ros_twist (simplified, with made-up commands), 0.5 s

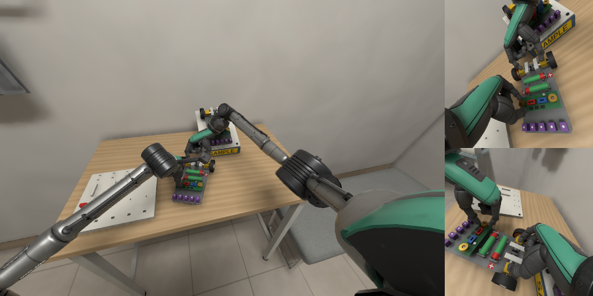R 582 -149 901, -29 17 -94, 51 86 0, 37, tips 16 11 124, 15 82 125, 6 43 75, -10 40 66, -21 39 59. L 501 -56 902, -1 -1 -100, -98 19 1, 8, tips 15 -31 124, 16 -64 125, 6 -44 70, -10 -40 62, -21 -39 56. Base. Head -24 34. Camera 118 -35 1345, 70 -34 -63, -41 -91 4

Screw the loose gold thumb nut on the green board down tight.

right_twist: {linear: {x: 0.000, y: 0.000, z: 0.000}, angular: {x: 0.00, y: 0.00, z: 0.00}}
right_gripper: {position: 0.036}
right_thumb: {thumb_x: 0.000, thumb_y: 0.000, thumb_z: 0.000}
right_index: {index_x: -0.002, index_y: 0.000, index_z: 0.002}
right_middle: {middle_x: 0.000, middle_y: 0.000, middle_z: 0.000}
right_ring: {ring_x: 0.000, ring_y: 0.000, ring_z: 0.000}
right_little: {little_x: 0.000, little_y: 0.000, little_z: 0.000}
left_twist: {linear: {x: 0.000, y: 0.000, z: 0.001}, angular: {x: 0.01, y: -0.01, z: 0.21}}
left_gripper: {position: 0.000}
left_thumb: {thumb_x: 0.001, thumb_y: -0.024, thumb_z: -0.008}
left_index: {index_x: 0.003, index_y: 0.020, index_z: -0.010}
left_middle: {middle_x: 0.000, middle_y: 0.000, middle_z: -0.007}
left_ring: {ring_x: 0.000, ring_y: 0.000, ring_z: -0.007}
left_little: {little_x: -0.001, little_y: 0.000, little_z: -0.007}
cmd_vel: {linear: {x: 0.000, y: 0.000}, angular: {z: 0.000}}
head: {pan: 0.00, tilt: 0.00}
